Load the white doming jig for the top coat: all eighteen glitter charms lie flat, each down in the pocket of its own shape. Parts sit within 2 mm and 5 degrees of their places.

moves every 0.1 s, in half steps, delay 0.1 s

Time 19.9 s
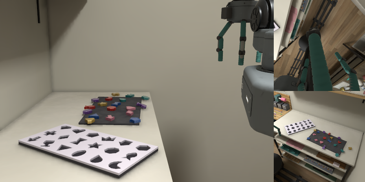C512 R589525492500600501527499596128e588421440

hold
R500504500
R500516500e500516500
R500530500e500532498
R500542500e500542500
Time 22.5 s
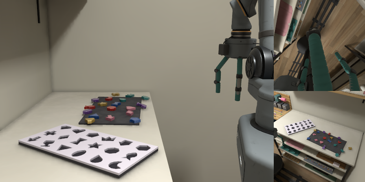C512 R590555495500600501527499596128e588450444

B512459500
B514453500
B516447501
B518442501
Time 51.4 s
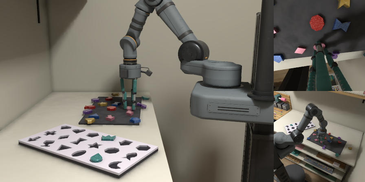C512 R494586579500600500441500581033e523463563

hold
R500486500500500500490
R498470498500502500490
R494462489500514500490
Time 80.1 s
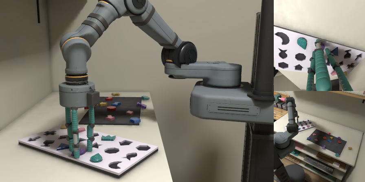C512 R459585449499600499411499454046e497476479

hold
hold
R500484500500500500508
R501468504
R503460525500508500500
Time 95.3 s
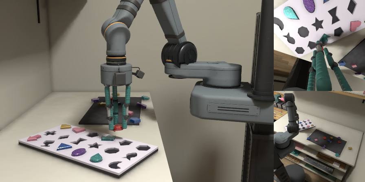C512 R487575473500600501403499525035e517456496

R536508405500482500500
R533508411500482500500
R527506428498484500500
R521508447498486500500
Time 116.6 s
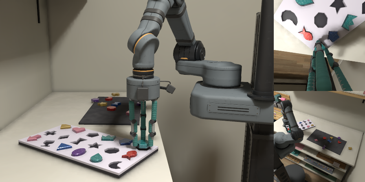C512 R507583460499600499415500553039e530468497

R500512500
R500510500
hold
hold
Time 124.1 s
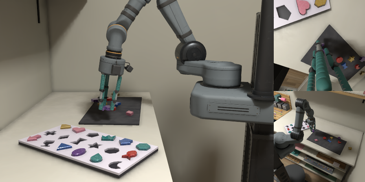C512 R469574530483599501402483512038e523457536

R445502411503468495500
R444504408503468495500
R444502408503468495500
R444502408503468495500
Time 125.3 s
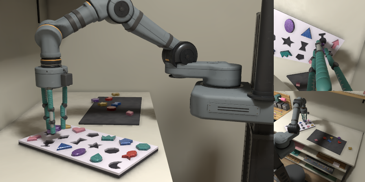C512 R433577472500600500418500443038e486482495

R483514474500488502500
R493520492500496502500
R498516502
R500510502
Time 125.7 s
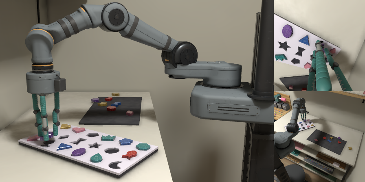C512 R430580467499600500422500437038e482488489

R500506500
hold
hold
R500498500500500498500
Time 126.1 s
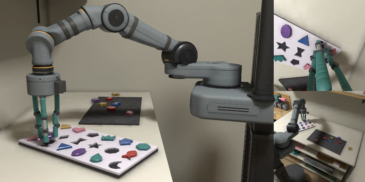C512 R430581467499600500422499437038e482489489

hold
hold
R500508500500498500500
R502514500
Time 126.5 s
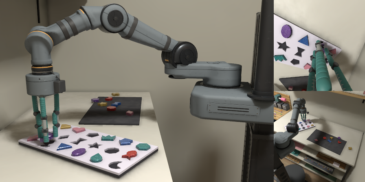C512 R430581467500600500422500437038e482489489

R500516500
R500516500
R500514500
R500510500
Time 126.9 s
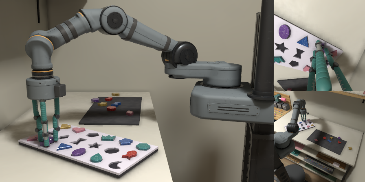C512 R430585467500600500423500436038e481491489

hold
hold
hold
R500500500500500500510
R500500500500500500508
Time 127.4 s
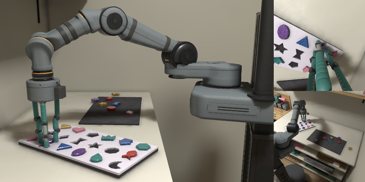C512 R430586467500600500423500436038e481491489

hold
hold
hold
hold
R500486500500500500503
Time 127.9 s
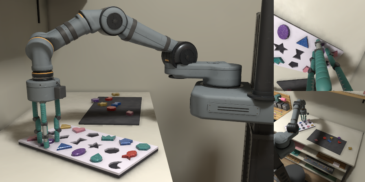C512 R430586467500600500423500436047e481491489

R501470504
R506460528500506500500
R513462556502512500500
R517470585500514500500
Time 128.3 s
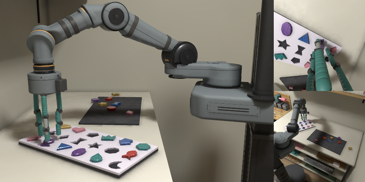C512 R431579471500600500421500439050e482488491

R521478603500516500500
R522484611500516498500
R524488609500516498500
R524494611500516498500
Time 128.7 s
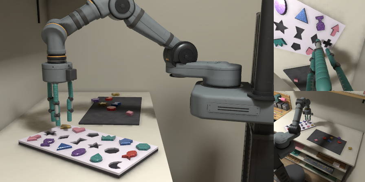C512 R435575493500600500414500448050e487478505

R524496611500516498500
R524496611500516498500
R524496611500516500500
R524498611500516500500
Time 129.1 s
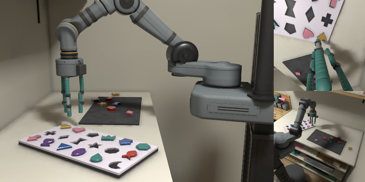C512 R440574517500600500409500459050e492473521

R523500613500518500500e518498571
R522502611500518498500e519502567
R522500611502516498500e519504565
R522500609502516500500e517502563
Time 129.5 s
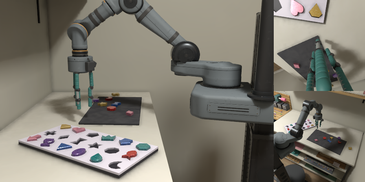C512 R445574542500600500404500471050e497472536

R524502611500516500500
R523504613500516500500
R522506611500516500500
R522506611500516500500
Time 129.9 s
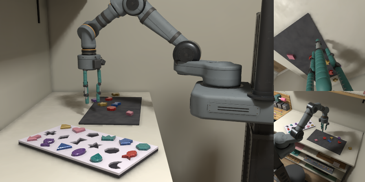C512 R450574566500600500401500483050e501473550

R522504611502516500500
R521506607502516500500
R520506598502516500500
R518508581502514500500
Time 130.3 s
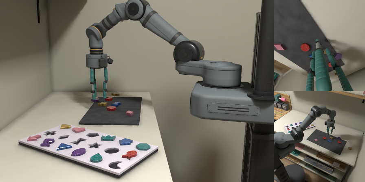C512 R455576589500600500400500495050e503477563

R512508560500512500500
R506514532
R500520510502502500500
R500520500
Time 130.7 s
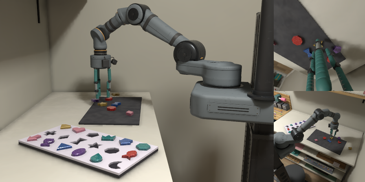C512 R458578600500600499400500502050e504482571

R500512500
hold
hold
hold
R498516500
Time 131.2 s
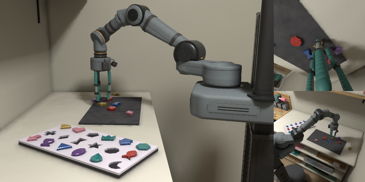C512 R458580600500600500400500502050e504482571

R500532500
R500532500500498500500
R500518500500498500480
R500508500
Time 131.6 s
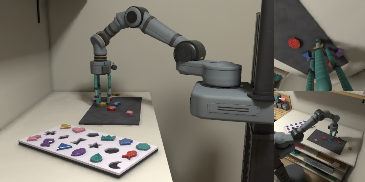C512 R458585600500600500400500501050e503485572

R500504500
hold
R500502500
hold
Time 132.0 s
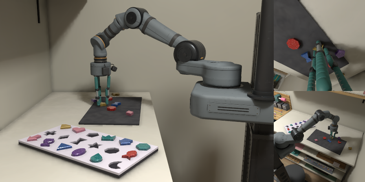C512 R458587600500600500400500501035e502485572

hold
R500502500500500500493
hold
hold
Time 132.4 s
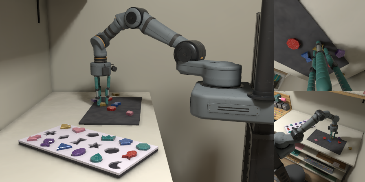C512 R458587600500600500400500501034e502485572

R500486500500500500490
R499470496
R501458474500504500500
R505458446500506500500
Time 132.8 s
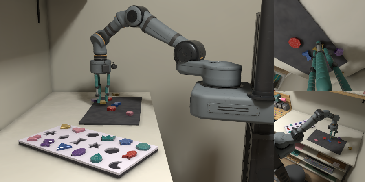C512 R458582599500600500400500501034e503484571

R507466416500508500500
R508476395498508498500
R507484387498508498500
R510488386498508498500
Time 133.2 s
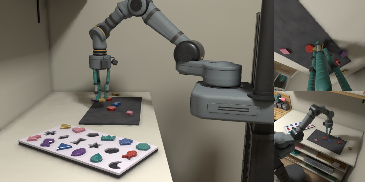C512 R459576580499600501400499507034e506473561

R510492386498508498500
R510494386498508498500
R510496386500508500500
R509496388500508500500
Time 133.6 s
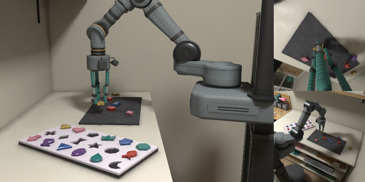C512 R461574555500600501401500513034e507466547

R509498388498508500500
R507500387498508498500
R508502385498508498500
R508502385500508500500
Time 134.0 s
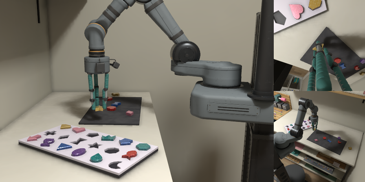C512 R462574531500600501402500520034e508462533

R509502388500508500500
R509502388498508500500
R507504387498508500500
R508504385500508500500
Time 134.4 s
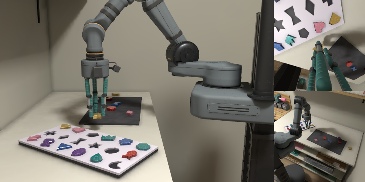C512 R464574506500600500403500526034e507461519

R508506385500508500500
R509506388498508500500
R509508391498508500500
R507508399500506500500
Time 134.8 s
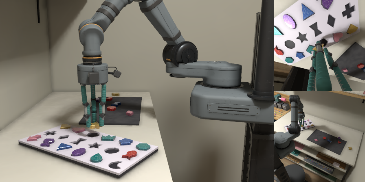C512 R466576481500600500405500532034e506462503

R505508417500506500500
R505510440498506502500
R503516468
R500520490e493514496
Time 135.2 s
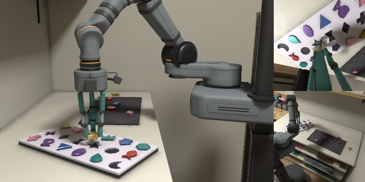C512 R467578465500600501407500536034e504465491

R500518500
R500512502
hold
hold
